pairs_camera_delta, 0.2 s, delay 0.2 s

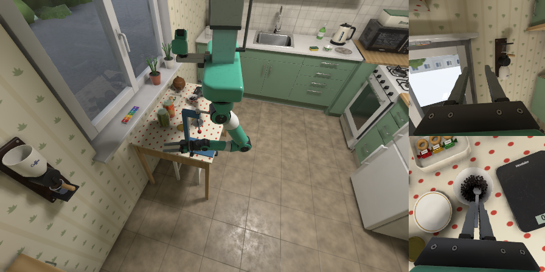R -60 -393 1820, -43 41 80, 65 -47 59, 8. L -240 73 1126, -99 8 7, 1 75 -66, 38. Base. Camera 1174, 0 -67 -75

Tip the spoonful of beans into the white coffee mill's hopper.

R: position x=+0 y=+3 z=-11 rotation rx=+11.8 ry=-5.8 rz=-2.3 grip=-8 | L: position x=+0 y=+0 z=+0
